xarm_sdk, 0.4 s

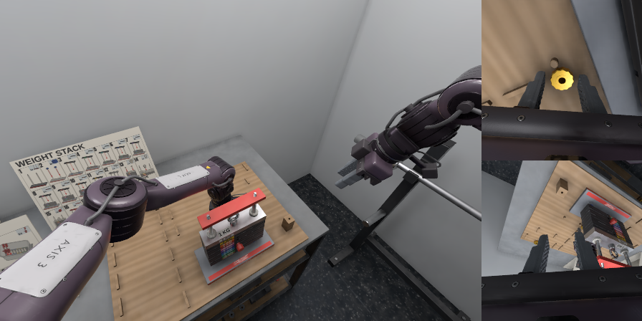R 469 -295 355, 22 33 -92, -87 49 -3, 34. L 550 25 34, 0 0 -100, -100 8 0, 43. Base. Camera 139 -9 760, 71 -5 -70, -7 -100 0
right.set_servo_cartesian([469.4, -294.7, 355.0, -178.2, 23.4, -118.9])
right.set_gripper_position(264)
left.set_servo_cartesian([549.7, 25.5, 34.1, 179.9, -0.1, -94.5])
left.set_gripper_position(335)
base.move(0.0, 0.0, 0.0)

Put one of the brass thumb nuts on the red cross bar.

right.set_servo_cartesian([469.2, -294.6, 355.1, -178.2, 23.4, -118.8])
left.set_servo_cartesian([549.2, 25.1, 30.1, 180.0, 0.0, -94.5])
left.set_gripper_position(26)
base.move(0.0, 0.1, 0.0)
